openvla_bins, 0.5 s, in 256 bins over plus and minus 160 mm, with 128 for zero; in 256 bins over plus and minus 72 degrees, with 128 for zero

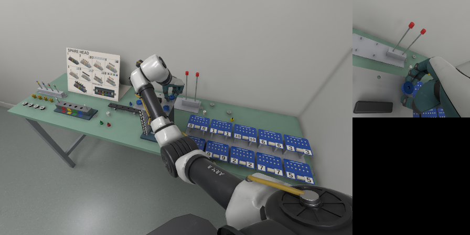R -22 -98 753, -1 70 71, 63 -55 55, 29, tips 16 24 125, 24 68 125, 6 67 126, -10 43 56, -22 42 51. Base. Head -28 45. Camera 713, 0 -70 -71

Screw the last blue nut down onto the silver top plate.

128 128 129 128 63 62 90 127 129 128 128 129 128 128 129 128 128 126 133 128 127 132 128 128 128 128 128
